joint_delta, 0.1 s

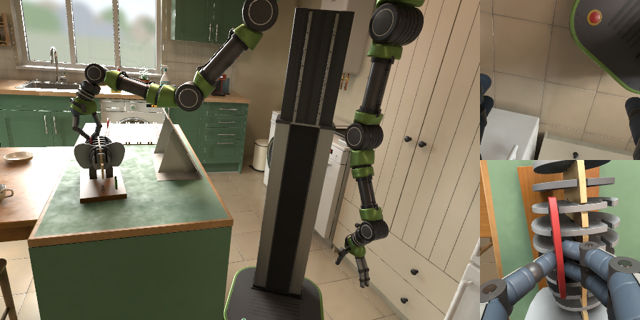R joints 80 31 73 14 -74 153, 206 -814 1056, -8 10 -99, -60 79 13, 2, tips 0 -11 144, 12 9 146, -12 9 146. L joints 35 -9 40 0 -66 0, 145 265 629, 8 6 -100, -82 -56 -10, 126, tips 0 75 145, 12 -74 147, -12 -74 147. Torso joints 803. Base. Camera 1218 -62 1427, -93 -15 -34, -19 98 9

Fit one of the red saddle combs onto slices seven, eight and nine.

R500500500500500500504t500497500i500503500m500503500 B500500500
